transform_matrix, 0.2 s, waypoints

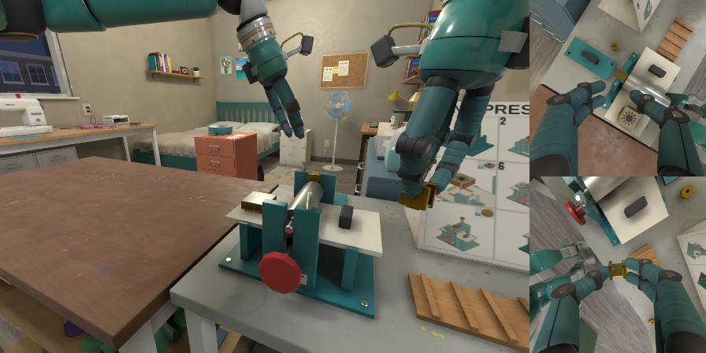R 436 112 193, 1 10 -99, 99 -11 0, 19, tips 0 -18 144, 12 17 147, -12 18 146. L 507 330 220, 33 -27 -90, -64 -77 0, 33, tips 0 25 145, 12 -25 147, -12 -25 147. Base. Head 46 19. Camera 173 67 268, 66 68 -32, 72 -70 0
right matrix: 0.110 0.994 0.014 0.436 0.989 -0.111 0.102 0.112 0.103 0.002 -0.995 0.193; gripper: 0.019; thumb: 0.000 -0.018 0.144; index: 0.012 0.017 0.147; middle: -0.012 0.018 0.146
left matrix: 0.696 -0.637 0.330 0.507 -0.577 -0.770 -0.272 0.330 0.428 -0.001 -0.904 0.220; gripper: 0.033; thumb: 0.000 0.025 0.145; index: 0.012 -0.025 0.147; middle: -0.012 -0.025 0.147
base: 0.000 0.000 0.000
head: 0.800 0.326

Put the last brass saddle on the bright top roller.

right matrix: -0.095 0.995 -0.024 0.417 0.988 0.098 0.123 0.168 0.124 -0.012 -0.992 0.203; gripper: 0.004; thumb: 0.000 0.016 0.124; index: 0.012 -0.012 0.133; middle: -0.012 -0.010 0.132
left matrix: 0.696 -0.638 0.331 0.507 -0.576 -0.770 -0.273 0.331 0.429 -0.001 -0.903 0.220; index: 0.012 -0.024 0.147; middle: -0.012 -0.024 0.147
head: 0.798 0.326
